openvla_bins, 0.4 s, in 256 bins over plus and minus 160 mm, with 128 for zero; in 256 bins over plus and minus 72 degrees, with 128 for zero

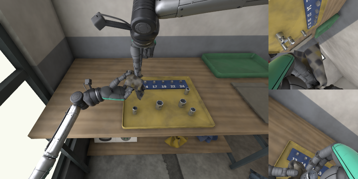R 11 -85 446, -2 71 70, 9 -70 71, 18, tips 13 28 124, 24 60 125, 6 62 125, -10 43 56, -22 42 51. L -13 -56 478, 66 -65 -39, -71 -34 -62, 0, tips 13 -37 125, 19 -51 126, 3 -49 125, -12 -47 122, -28 -49 109. Base. Head -1 39. Camera 488, 0 -71 -70

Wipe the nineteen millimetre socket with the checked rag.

129 128 128 127 180 181 8 128 129 127 128 128 128 128 128 128 128 128 128 128 128 128 127 130 127 128 119 119 0 128 128 128 128 128 128 128 128 128 128 128 128 128 128 128 128 128 128 128 128
